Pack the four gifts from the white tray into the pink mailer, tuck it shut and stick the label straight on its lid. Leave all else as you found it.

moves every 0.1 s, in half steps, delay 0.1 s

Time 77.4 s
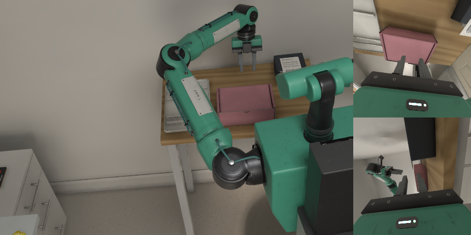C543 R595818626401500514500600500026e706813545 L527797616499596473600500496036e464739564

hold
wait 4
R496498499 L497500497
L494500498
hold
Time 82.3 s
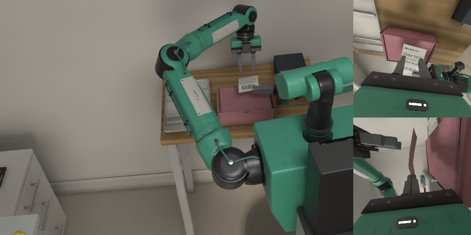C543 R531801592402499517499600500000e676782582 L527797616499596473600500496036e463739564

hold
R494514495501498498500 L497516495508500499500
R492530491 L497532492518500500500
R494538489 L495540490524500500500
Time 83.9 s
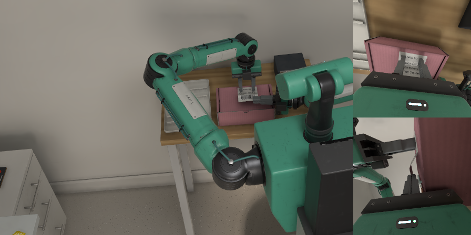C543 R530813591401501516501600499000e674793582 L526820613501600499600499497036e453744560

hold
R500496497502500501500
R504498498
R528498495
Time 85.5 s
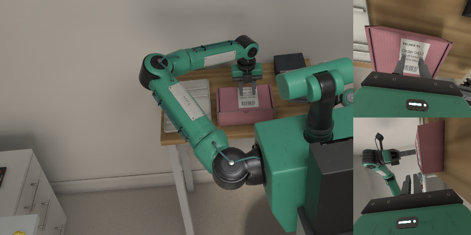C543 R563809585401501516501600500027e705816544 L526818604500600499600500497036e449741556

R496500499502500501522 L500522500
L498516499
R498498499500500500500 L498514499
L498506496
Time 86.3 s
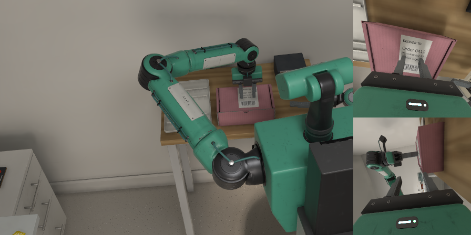C543 R563809585401500516500600500059e704817544 L526818601500600498600500497036e447740555

L497512461
L499520489
L500522500
L498518499
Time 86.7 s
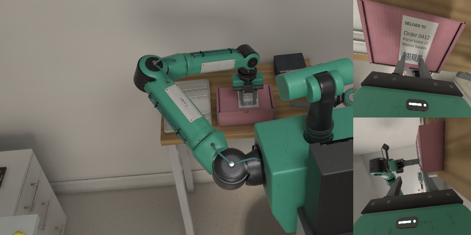C543 R563809585401500516500600500059e704817544 L526820594500600498600500497036e446740554

hold
L497504497
L497484497
L489462506496500502540
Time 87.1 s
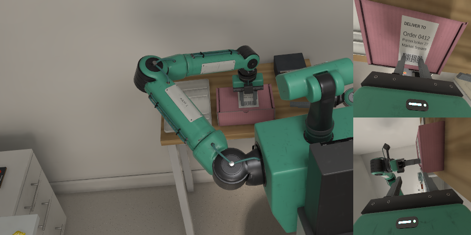C543 R563809585401500516500600500059e704818544 L526820594500600499600499497036e446740553

L475444523494500500540
L462440538492500501540e497490492
L453442549489500501520e500494497
L451444553489500501500e504494501
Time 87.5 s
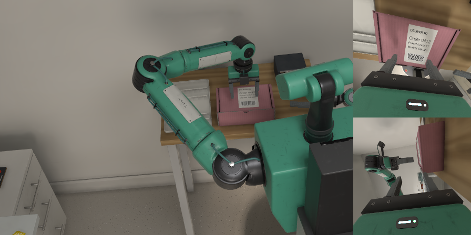C543 R563809585401500516500600500059e704817544 L520809600500600494600500497090e445738551

L450444552489500501500e507496504
L459454541492500501500e510496506
L477474520494500500500
L493492505
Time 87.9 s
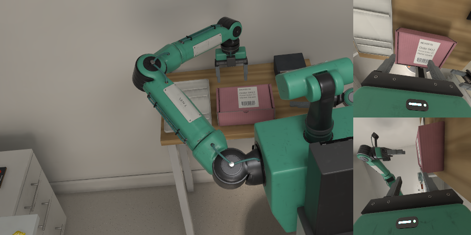C543 R563809585401500516500600500059e704817544 L510800610500599486600500497090e446737552

hold
hold
hold
hold
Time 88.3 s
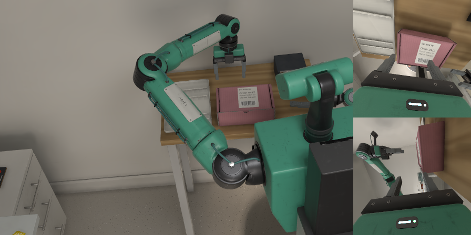C543 R563809585401500516500600500059e704817544 L510799610500599486600500497090e446737552

hold
hold
hold
hold
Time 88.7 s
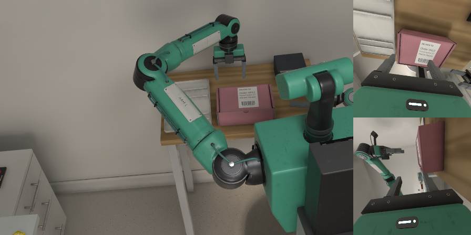C543 R563809585401500516500600500059e704817544 L510799610500599486600500497090e446737552

hold
hold
hold
hold
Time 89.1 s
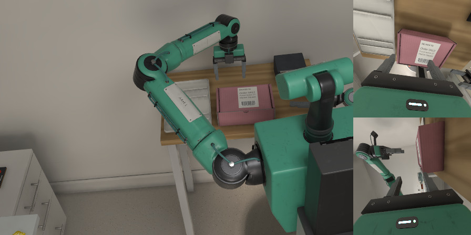C543 R563809585401500516500600500059e704817544 L510799610500599486600500497090e446737552

done
